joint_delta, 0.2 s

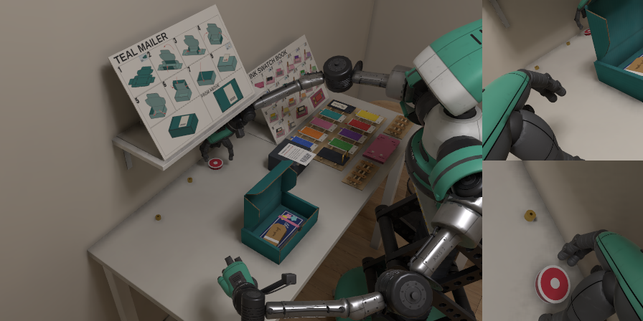R joints 93 33 -110 53 86 -37 26, 707 -263 47, -2 1 -100, 100 4 -1, 72, tips 15 3 124, 24 90 125, 6 91 125, -10 40 66, -22 39 59. L joints 56 44 -27 54 105 -86 -58, 571 318 122, -11 -42 -90, -56 78 -29, 85, tips 15 3 124, 24 -97 125, 7 -97 125, -10 -40 66, -22 -39 59. Torso joints 255. Base. Camera 524 1010 1112, 6 -76 -64, -100 -7 -1

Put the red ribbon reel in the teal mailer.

R486478515451519502464500t500499500i500500500m500500500r500500499l500500500 L499501501502501500501501i500500500m500500500r500500500l500500500 B500500500
